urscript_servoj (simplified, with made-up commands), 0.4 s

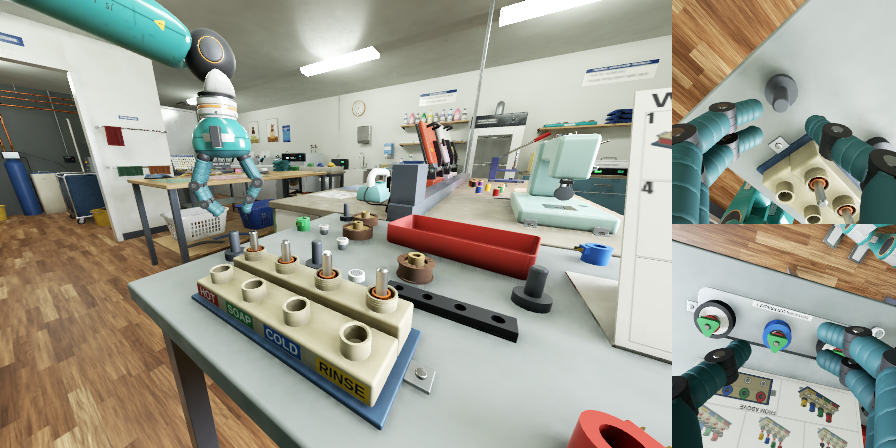R joints 103 89 -66 116 115 -101 -68, 361 -292 242, 1 0 -100, -52 86 0, 49, tips 0 -34 146, 12 33 147, -12 33 147. L joints 55 118 -58 114 -70 73 -17, 310 498 102, 1 -1 -100, 86 -51 1, 31, tips 0 25 146, 12 -24 147, -12 -24 146. Torso joints 483. Base. Camera 172 68 186, 66 70 -28, 73 -68 0
right: servoj([1.7898, 1.5550, -1.1595, 2.0257, 2.0149, -1.7562, -1.1832])
right: rq_move(155)
right: set_thumb([0.000, -0.034, 0.146])
right: set_index([0.012, 0.033, 0.147])
right: set_middle([-0.012, 0.033, 0.147])
left: servoj([0.9686, 2.0540, -1.0200, 1.9854, -1.2254, 1.2736, -0.3027])
left: rq_move(191)
left: set_thumb([0.000, 0.025, 0.146])
left: set_index([0.012, -0.024, 0.147])
left: set_middle([-0.012, -0.024, 0.146])
set_torso([0.483])
set_base([0.000, 0.000, 0.0000])

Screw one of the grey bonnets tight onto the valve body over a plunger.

right: rq_move(154)
right: set_thumb([0.000, -0.035, 0.146])
left: servoj([0.9580, 2.0522, -1.0207, 1.9920, -1.2420, 1.2600, -0.2271])
